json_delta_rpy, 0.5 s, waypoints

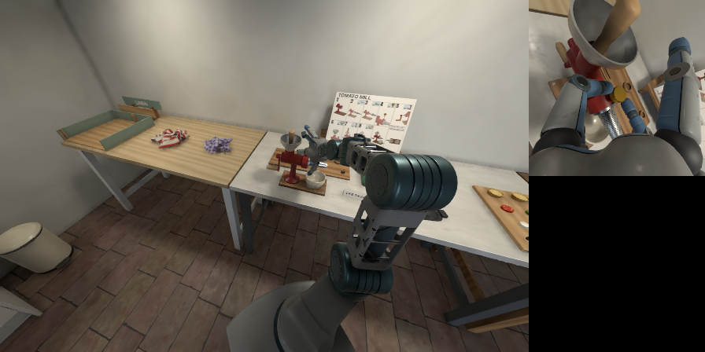R 588 -332 216, 82 -17 -54, -21 -98 0, 26, tips 0 -22 155, 108 0 151, 0 24 157, -108 0 150. Base. Camera 18 131 672, 70 -29 -66, -39 -92 0

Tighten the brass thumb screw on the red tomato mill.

{"arm": {"position": {"x": -23.1, "y": -3.3, "z": 2.0}, "rotation": {"roll": 0.2, "pitch": 0.2, "yaw": 13.5}, "grip": 0.19, "thumb": {"thumb_x": 0.0, "thumb_y": -3.2, "thumb_z": 1.6}, "index": {"index_x": 11.0, "index_y": 0.0, "index_z": -8.6}, "middle": {"middle_x": 0.0, "middle_y": 1.2, "middle_z": -0.3}, "ring": {"ring_x": -11.8, "ring_y": 0.0, "ring_z": -8.3}}, "base": {"forward": 0.1, "left": 0.0, "turn_left": 0.0}}
